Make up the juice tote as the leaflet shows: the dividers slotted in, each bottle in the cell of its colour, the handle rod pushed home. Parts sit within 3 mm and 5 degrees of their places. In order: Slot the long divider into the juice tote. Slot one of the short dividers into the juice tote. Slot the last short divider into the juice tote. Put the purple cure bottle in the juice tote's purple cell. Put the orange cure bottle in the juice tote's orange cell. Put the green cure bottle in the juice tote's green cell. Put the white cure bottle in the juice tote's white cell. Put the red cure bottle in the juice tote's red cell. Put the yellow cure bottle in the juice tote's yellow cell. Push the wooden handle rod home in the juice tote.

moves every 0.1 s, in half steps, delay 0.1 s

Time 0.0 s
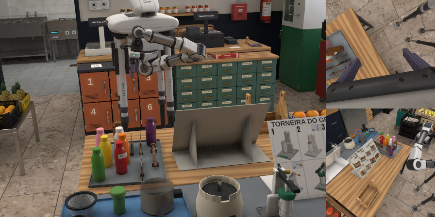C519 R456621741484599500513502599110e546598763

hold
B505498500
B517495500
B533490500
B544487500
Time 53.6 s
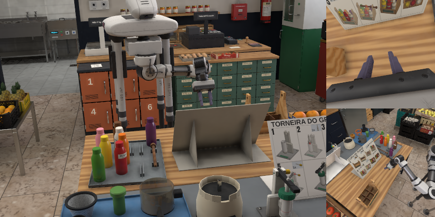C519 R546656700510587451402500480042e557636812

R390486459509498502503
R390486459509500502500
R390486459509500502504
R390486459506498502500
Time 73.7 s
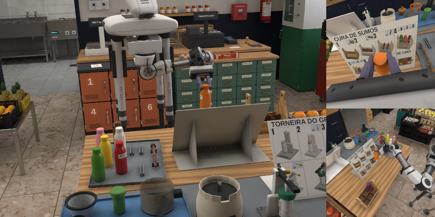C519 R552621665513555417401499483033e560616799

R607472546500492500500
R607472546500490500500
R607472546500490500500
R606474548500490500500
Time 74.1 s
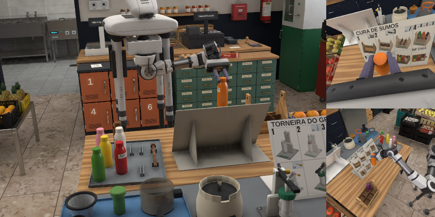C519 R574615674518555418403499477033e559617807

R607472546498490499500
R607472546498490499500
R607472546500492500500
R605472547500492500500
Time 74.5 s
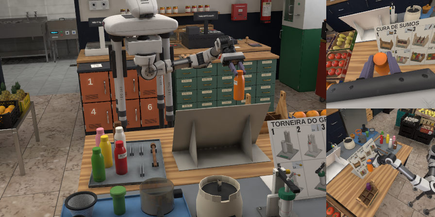C519 R596610684524554420404499471033e558618809

R605472547500490500500
R605474547498490499500
R600480543498492499500
R591494541500492500500
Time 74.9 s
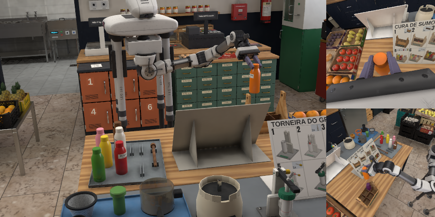C519 R618605694528554421406499466033e559616807

R574516531500492500500
R554542522
R532572514500496500500
R518594510
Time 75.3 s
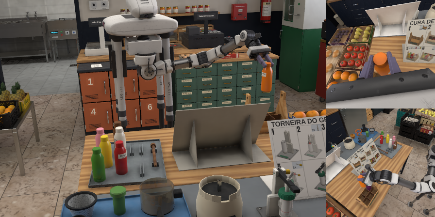C519 R632610700531554422407499462033e559620806

R506606505
R500606500
R498594499
R498576499
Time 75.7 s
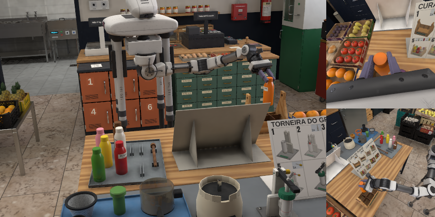C519 R633631701532554422408499461033e558633810

R499552502
R499530502
R499512502
hold
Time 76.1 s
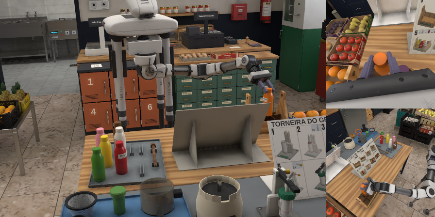C519 R633641701532554422408499461033e557637811

hold
hold
R500502500
R500506500
R500516500
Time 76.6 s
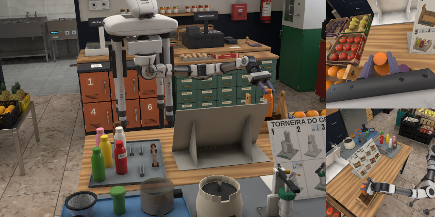C519 R633642701532554422408499461033e557637811

R500524500498500499500
R498538499
R498548499
R500556500
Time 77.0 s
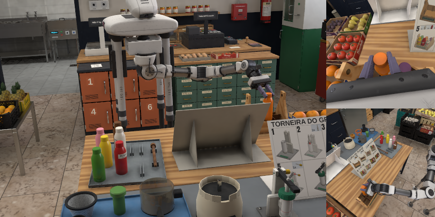C519 R633650700532554422408499461033e557642811

R500554500
R500548500
R500536500
R500524503
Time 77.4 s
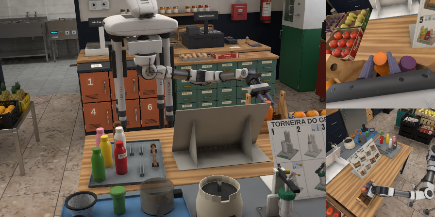C519 R633660700532554422408499461033e555648811

R499512502
R499504502
hold
hold
R500502500500500500514
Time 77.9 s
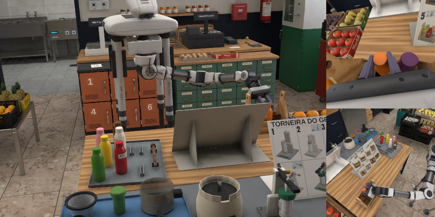C519 R633662700533554422408499461033e555649812

R500502500500500500511
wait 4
R500498500
hold
hold
hold
